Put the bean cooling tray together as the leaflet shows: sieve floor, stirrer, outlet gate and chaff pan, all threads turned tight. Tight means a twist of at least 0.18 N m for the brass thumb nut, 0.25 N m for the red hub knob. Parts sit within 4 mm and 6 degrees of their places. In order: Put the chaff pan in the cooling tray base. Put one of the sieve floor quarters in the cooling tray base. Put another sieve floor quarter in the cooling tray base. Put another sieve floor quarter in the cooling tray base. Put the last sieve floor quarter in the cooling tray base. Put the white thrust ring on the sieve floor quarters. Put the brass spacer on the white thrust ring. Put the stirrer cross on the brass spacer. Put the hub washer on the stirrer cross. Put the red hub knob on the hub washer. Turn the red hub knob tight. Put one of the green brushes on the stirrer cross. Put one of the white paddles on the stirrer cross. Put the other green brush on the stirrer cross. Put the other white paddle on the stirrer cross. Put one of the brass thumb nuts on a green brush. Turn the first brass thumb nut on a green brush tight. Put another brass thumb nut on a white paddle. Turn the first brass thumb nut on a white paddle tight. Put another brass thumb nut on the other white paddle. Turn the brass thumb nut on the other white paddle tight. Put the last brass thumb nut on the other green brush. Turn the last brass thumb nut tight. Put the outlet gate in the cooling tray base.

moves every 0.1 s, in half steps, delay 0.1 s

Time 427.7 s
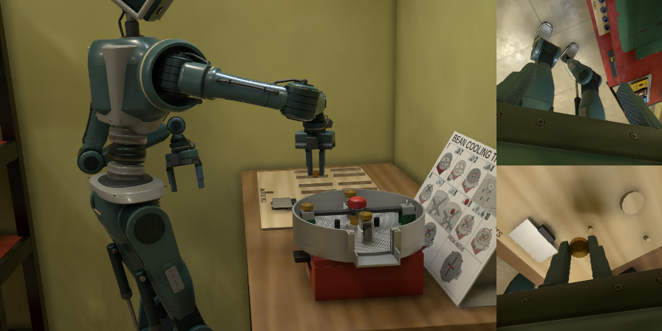C514 R544604645501600501597500474025e523539573 L438628703512597480584479449110e361595698

R537470375498460500500
R537470377498460502500
R539470375500460502500
R539472377500460500500
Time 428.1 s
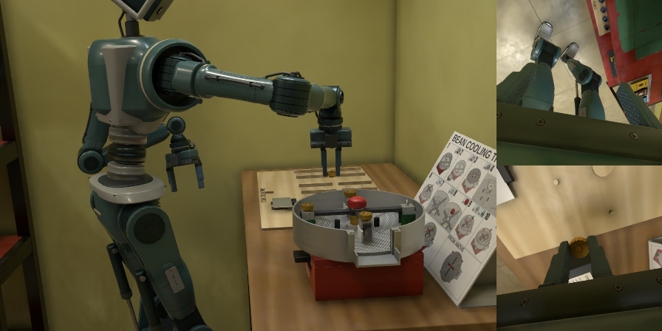C514 R551598622500600501600500500025e514532554 L438628703512597480584479449110e361595698

R537472377500460500500
R537470377498460500500
R537470377498460500500
R539470377500460500500
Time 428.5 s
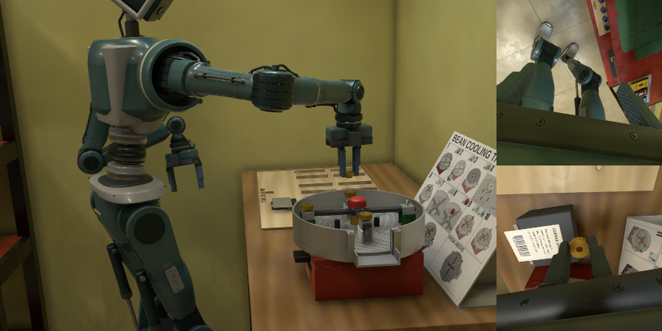C514 R560591593500600501595500532025e505528542 L438628703512597480584479449110e361595698

R539470375500458500500
R537470375498458500500
R537470377498460500500
R539470377500460500500
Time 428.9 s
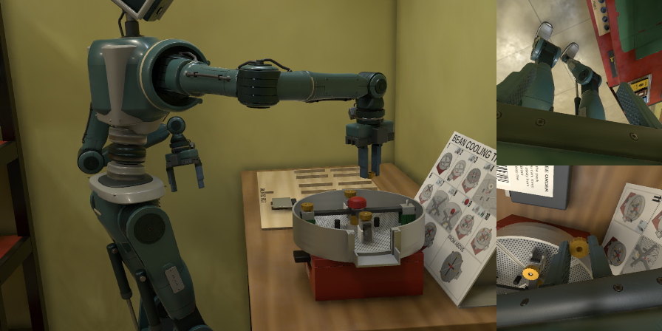C514 R568585567500600501582500558025e499525537 L438628703512597480584479449110e361595698

R537472379500460500500
R534484386498462500500
R531500398498466500500
R522522429498476500500
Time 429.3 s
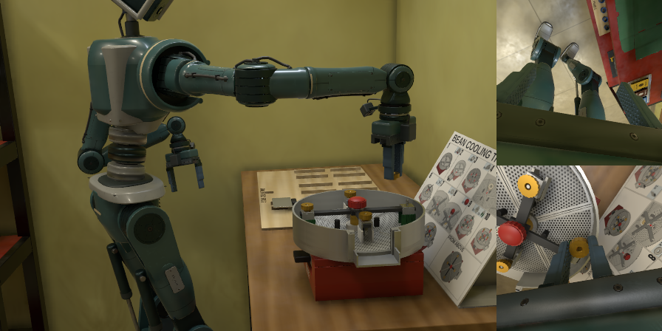C514 R575581545499600501566499575025e501525538 L438627703512597480584479449110e361595698

R514536460498486500500
R506528485
hold
hold
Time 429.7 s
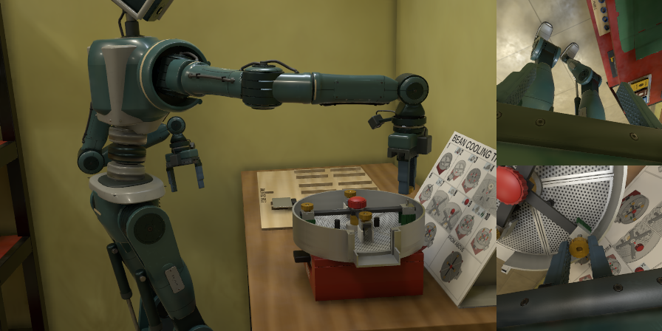C514 R577587537499600500559500581025e502527540 L438628703512597480584479449110e361595698

R500500502
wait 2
R500502500
R502506500
R502510500
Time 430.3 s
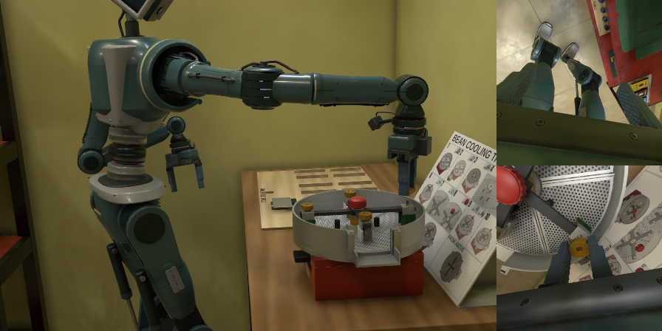C514 R577587537499600500559500581025e503527540 L438628703512597480584479449110e361595698

R500510502
R500510502
R500512500
R500512500
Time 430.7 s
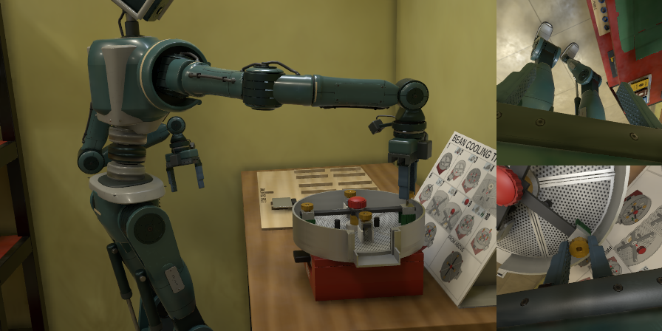C514 R577590537499600500559500581025e503527540 L438628703512597480584479449110e361595698

R500512500
R500498500
R500492500
hold
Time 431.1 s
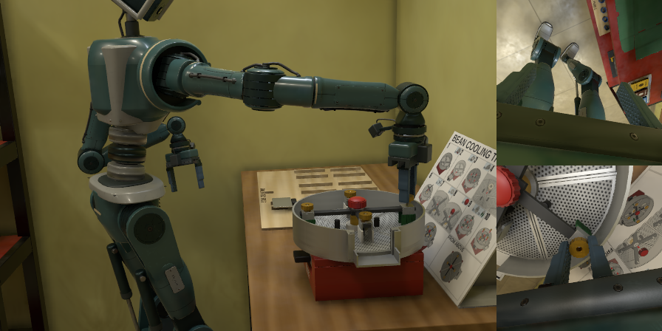C514 R577590537499600500559500581025e503528540 L438628703512597480584479449110e361595698

hold
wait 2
R500490500
R500484500
R500488500
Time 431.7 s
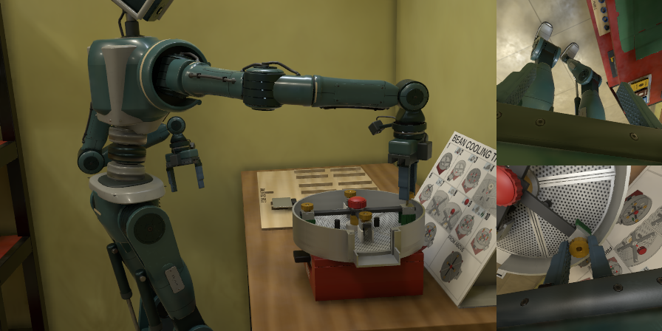C514 R578588537499600501559500581025e503527540 L438628703512597480584479449110e361595698

hold
hold
R500502500
R500504500
R500506500502498502500
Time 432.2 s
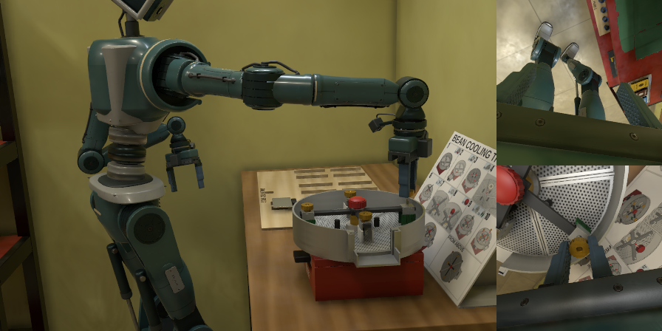C514 R578588537499600501559500581025e503527540 L438628703512597480584479449110e361595698

R498508500
R498510500500500500500
R500510498
R502508498
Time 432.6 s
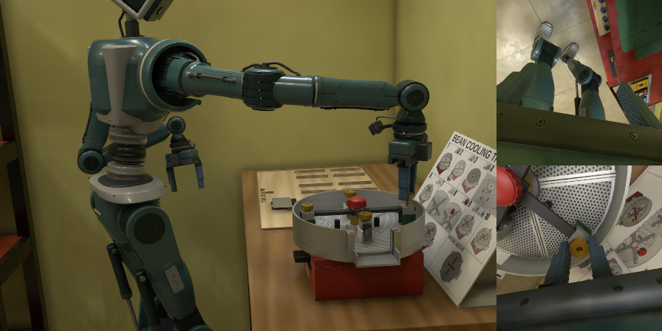C514 R577590537499600501558500581025e503528540 L438628703512597480584479449110e361595698

R500510500
R500510500
R500510500
R500508500
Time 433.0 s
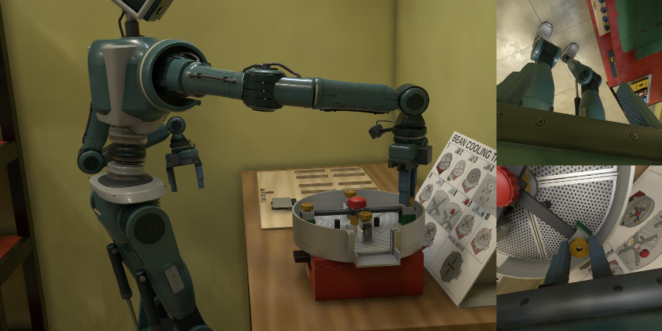C514 R577592537499600501558500581025e503528541 L438628703512597480584479449110e361595698

R500500500
hold
hold
hold
hold
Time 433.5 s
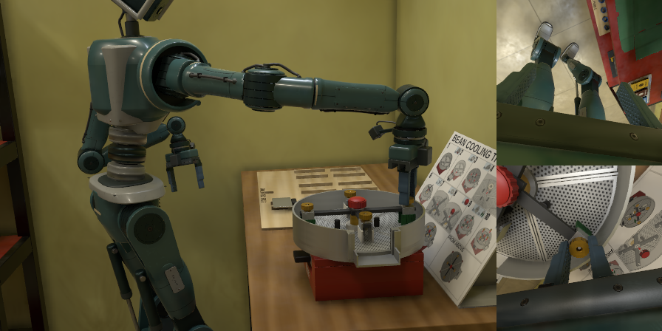C514 R577592537499600501558500581025e503528541 L438628703512597480584479449110e361595698

hold
R500500500498546500500
R500500502498592502500
R500500502498612502500
R500500502498614502500
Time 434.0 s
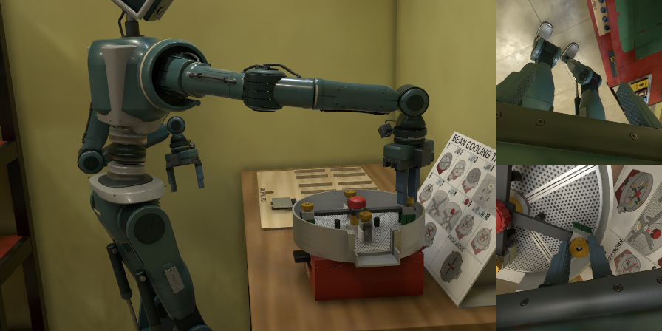C514 R578592537499600501591501541025e504528541 L438628702512597480584479449110e361595698

R502500500496616500500
R502500500496614500500
R502500500498614500500
R502500500498614500500
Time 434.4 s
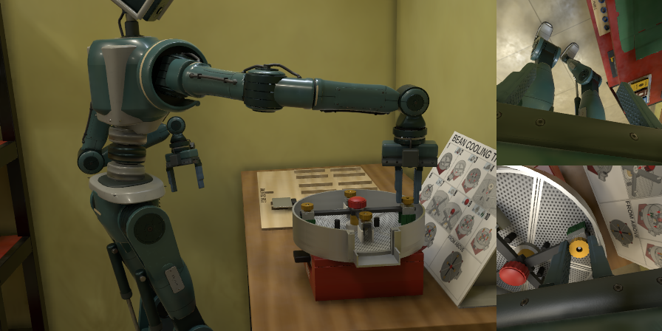C514 R578592537499600501587501451025e504529541 L438627703512597480584479449110e361595698

R502500500498616502500
R502500500498616500500
R502500500498614500500
R500500500498614500500
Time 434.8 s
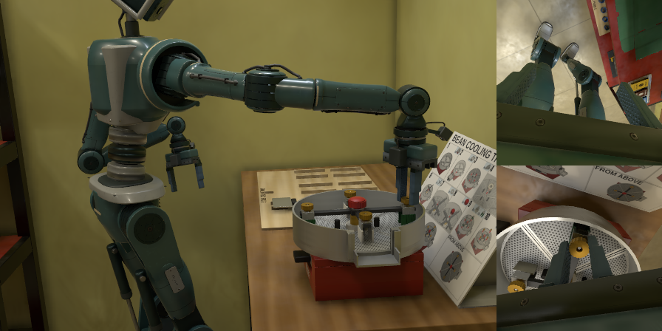C514 R578592537498600501533502406025e504529541 L438627703512597480584479449110e361595698

R500500500498616500500
R500500500498614500500
R500500498496614500500
R500500498496614500500
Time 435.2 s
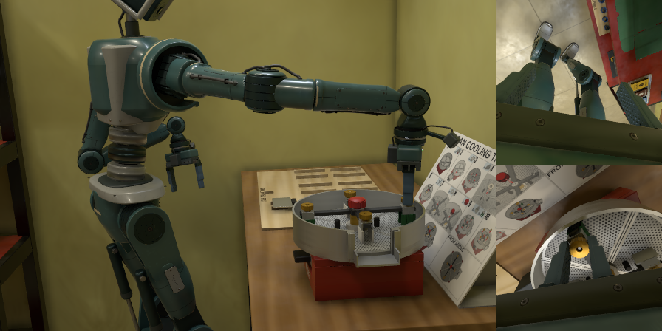C514 R578592537499600501443500418025e504529541 L438628703512597480584479449110e361595698

R500500498496614500500
R500500500498614500500
R500500500498614500500
R500500500496616502500e502492502
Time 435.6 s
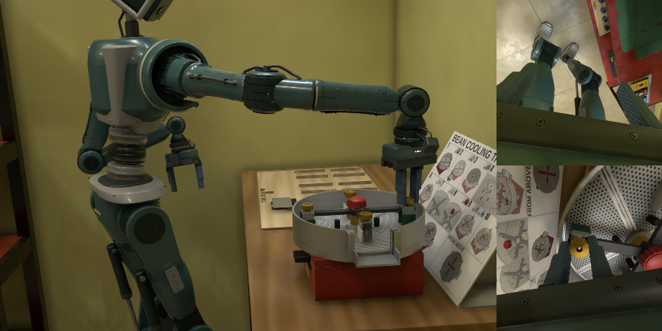C514 R578592537499600501403499476025e503529541 L438628702512597480584479449110e361595698

R498500500496616502500
R498500500498616500500
R498500500498614500500
R500500500498606500500
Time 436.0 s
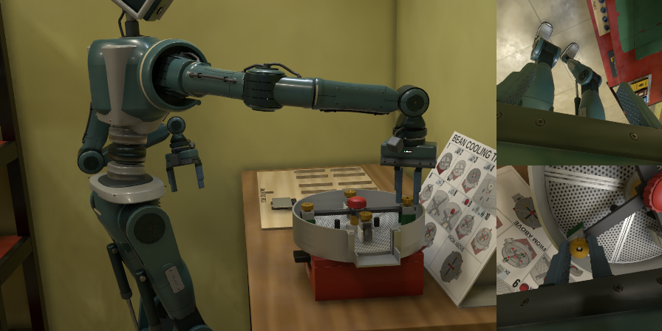C514 R577592537499600501417499556025e503528541 L438628703512597480584479449110e361595698

R500500500500568500500
R500500500500526500500
hold
hold
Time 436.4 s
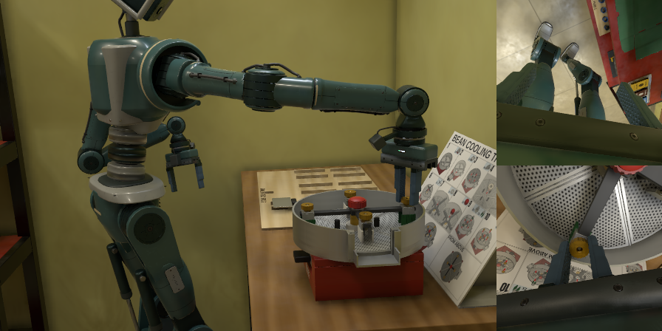C514 R577592537499600501437499578025e503528541 L438628703512597480584479449110e361595698

R500500500500500500510
R500500500500500500509
hold
hold
R500500500502494500500
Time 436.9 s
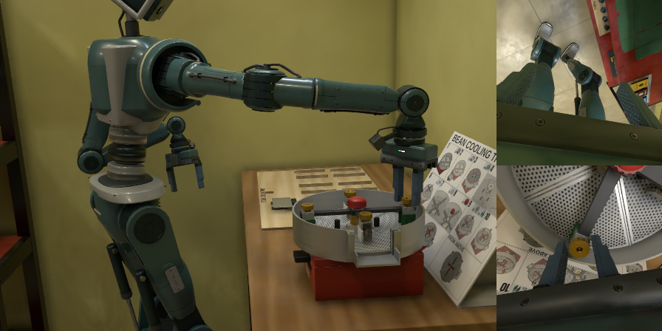C514 R577592537499600501437499578034e503528541 L438628703512597480584479449110e361595698

R500500502502456500500
R502500502502412500500
R502500502500390500500
R500500500502386500500
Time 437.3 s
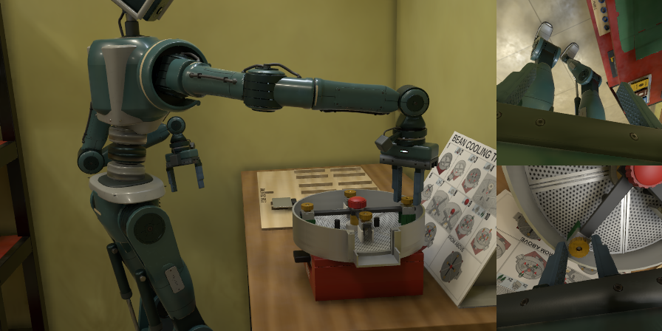C514 R578592537499600501407498537034e504528541 L438628703512597480584479449110e361595698

R500500500502386500500
R500500500502386500500
R500502500502386500500
R500502500502386500500
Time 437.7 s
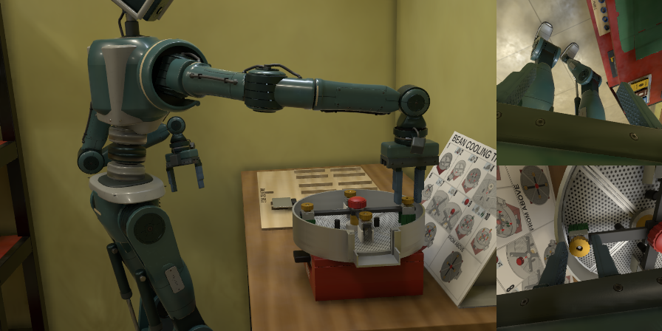C514 R578592537498600501406499466034e504529541 L438628703512597480584479449110e361595698

R500500500502386498500
R500498500502386498500
R500498498502388500500
R500500500502386500500
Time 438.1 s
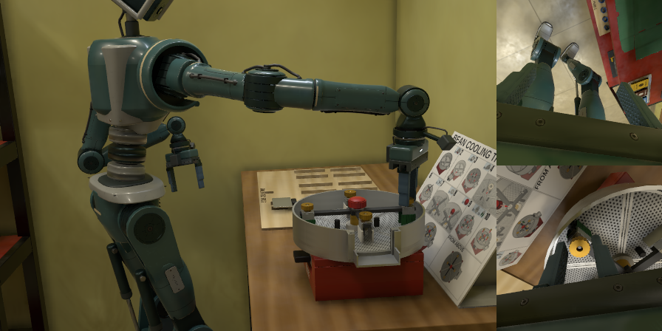C514 R578592537499600501471501404034e504529541 L438628703512597480584479449110e361595698

R500502500502386500500
R500500500502388500500
R500500500502388500500
R500500500502386498500
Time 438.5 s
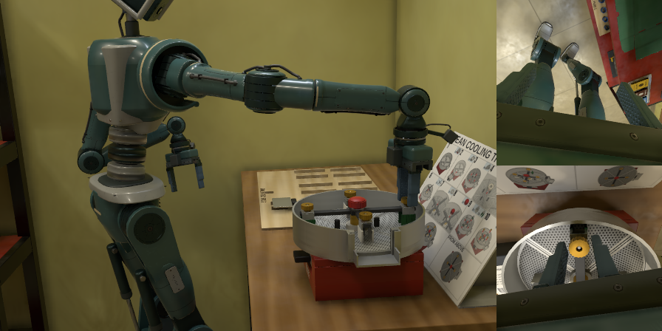C514 R578592537498600501541502409034e504529541 L438628703512597480584479449110e361595698

R500500500502386498500
R500500500502388500500
R500500500502386500500
R500500500502386500500e504494500
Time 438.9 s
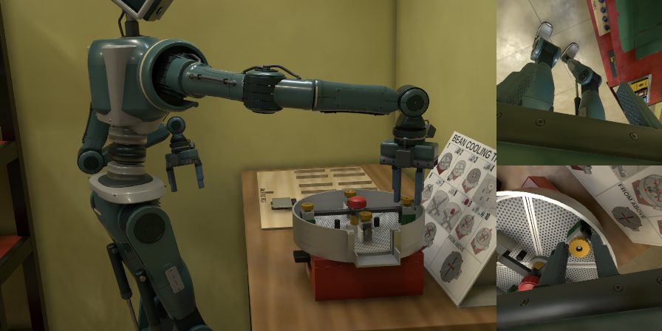C514 R578592537499600501598501479034e503529541 L438628703512597480584479449110e361595698

R500500500502388500500
R500500500502388500500
R500500500502386500500
R500500500502392500481
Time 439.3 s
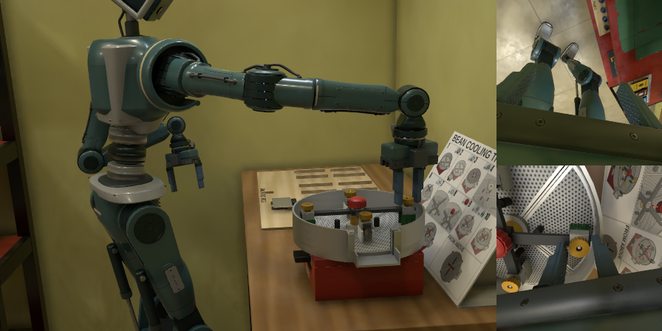C514 R578592537499600501582500557034e504529541 L438628703512597480584479449110e361595698

R500500500500432500500
R500500500500474500500
hold
R500500500500508500500
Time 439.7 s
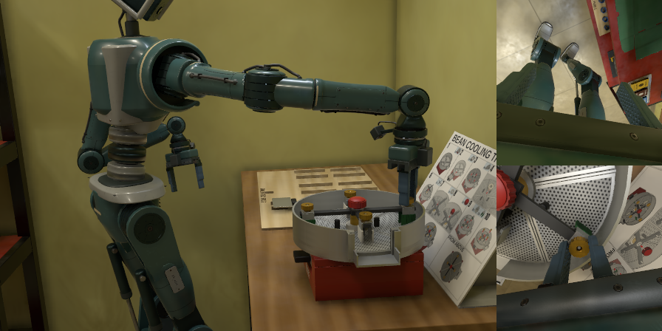C514 R578592537499600501561500579025e504529541 L438628703512597480584479449110e361595698

R500500500500546500500
R500500500498588500500
R500500500498610500500
R500500500498614500500
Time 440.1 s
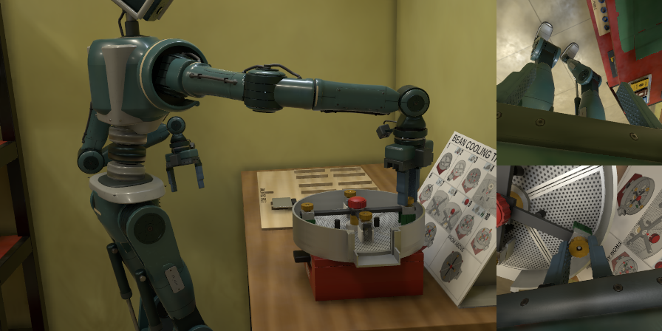C514 R578592537499600501588500547025e503529541 L438628703512597480584479449110e361595698

R500500500498616502500
R500500500498614502500
R500500500498614502500
R500500500498614502500
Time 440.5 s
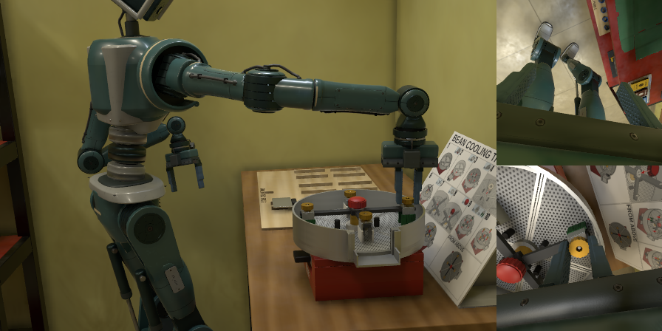C514 R578592537499600502594501467025e503529541 L438628703512597480584479449110e361595698

R500500500498616502500
R500500500498614502500
R500500500498614502500
R500500500496614500500
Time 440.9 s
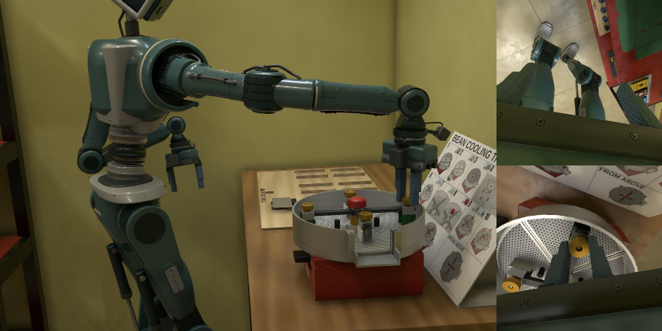C514 R578592537499600502539502408025e504529541 L438628703512597480584479449110e361595698

R500500500496616500500
R500500500498616500500e502494498
R500500500498614500500
R500500500498614502500
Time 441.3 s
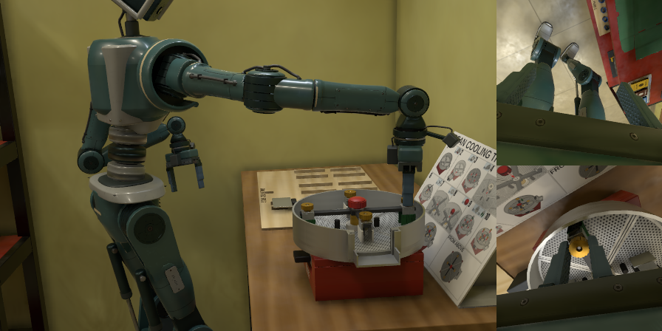C514 R578593537499600502449501414025e503528541 L438628703512597480584479449110e361595698

R500500500496614502500
R500500500496614502500
R500500500496614502500
R500500500498616502500
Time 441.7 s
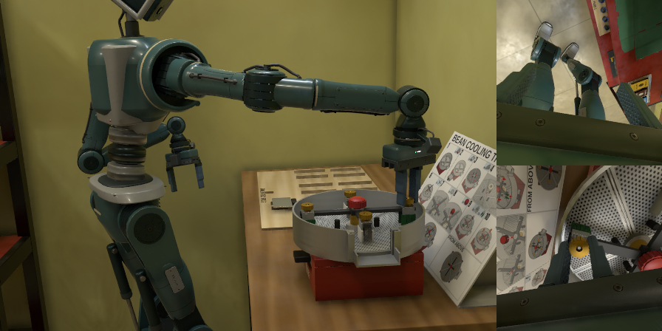C514 R578593537499600501402499479025e503529541 L438627703512597480584479449110e361595698

R500500500498614502500
R500500500498614502500
R500500500498614502500
R500500500498608502500
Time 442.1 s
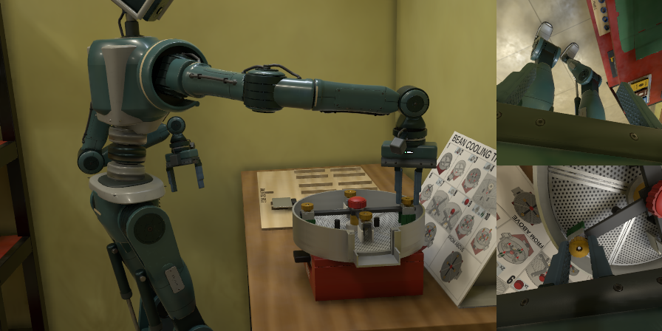C514 R578593537499600501419498558025e503529541 L438628703512597480584479449110e361595698

R500500500498568502500
R500500500500526500500
R500500500500504500500
hold
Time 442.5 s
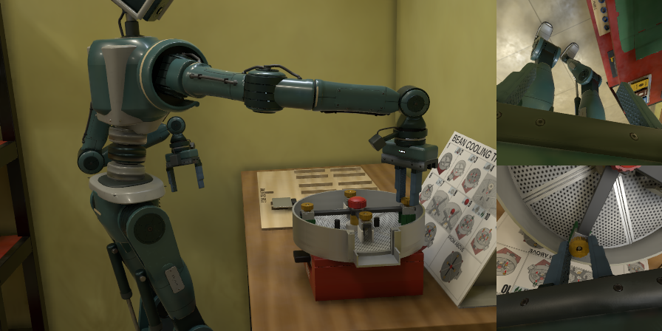C514 R578593537499600501440498580025e504529541 L438628703512597480584479449110e361595698

R500500500500500500510
R500500500500500500508
hold
hold
